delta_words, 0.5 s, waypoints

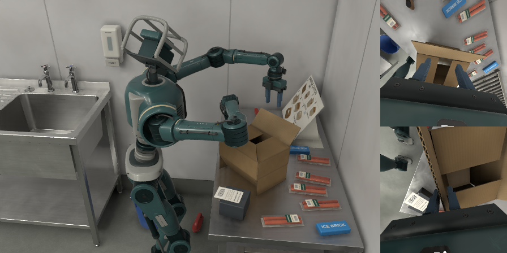R 190 918 1405, 18 98 11, 79 -21 57, 20. L 384 818 1573, 3 100 -7, 59 -8 -81, 60. Base. Camera 1174, -1 52 86, 100 2 0

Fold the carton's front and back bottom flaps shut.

R left 9 up 50 near 7 tipaway 0 open 23 L right 28 down 22 away 18 tipnear 1 tipright 5 B500500500
